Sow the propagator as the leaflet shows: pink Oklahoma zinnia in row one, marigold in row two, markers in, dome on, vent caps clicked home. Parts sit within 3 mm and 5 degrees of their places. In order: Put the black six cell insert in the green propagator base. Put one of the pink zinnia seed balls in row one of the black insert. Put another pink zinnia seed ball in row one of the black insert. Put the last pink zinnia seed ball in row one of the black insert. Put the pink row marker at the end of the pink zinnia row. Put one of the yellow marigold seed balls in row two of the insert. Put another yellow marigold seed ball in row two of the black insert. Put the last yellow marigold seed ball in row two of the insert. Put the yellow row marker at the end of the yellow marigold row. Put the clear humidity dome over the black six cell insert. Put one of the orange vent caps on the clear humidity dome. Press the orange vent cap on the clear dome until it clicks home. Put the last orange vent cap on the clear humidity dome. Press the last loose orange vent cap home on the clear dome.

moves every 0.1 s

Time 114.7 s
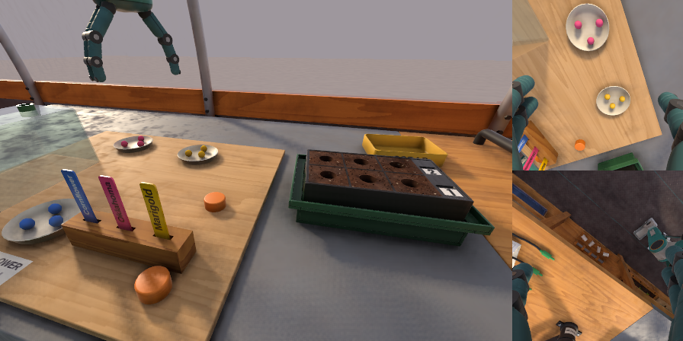C528 R628496202500600500411500454126t500425646i512574647m488574647e608463134 L445509365500600500568500573122t500571646i512431647m488431646e400450306 E518529

L470504517500505500500e496499497
L477506513501504500500
L483509508501503500500
L491511503
L497509501
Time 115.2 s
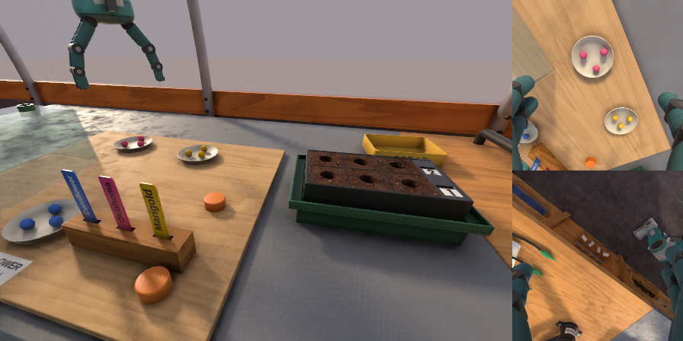C528 R628496202500600500411500454126t500425646i512574647m488574647e608463134 L435513370500600500572499569122t500571646i512431647m488431646e398452305 E518529

L500506500
L501502500
hold
hold
Lt500495500m500509501
Lt500489502m500519503
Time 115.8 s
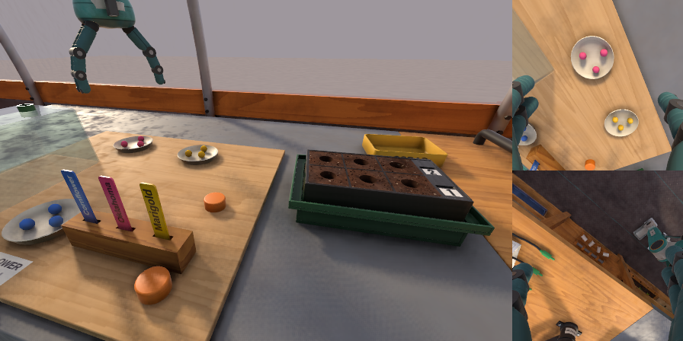C528 R628496202500600500411500454126t500425646i512574647m488574647e608463134 L435514370500600501572500569120t500569646i512431647m488433646e398452305 E518529

Lt500470506m500525504
Lt500469505m500524502
Lt500468502m500524500
Lt500478499m500524498
Lt500485497m500521497
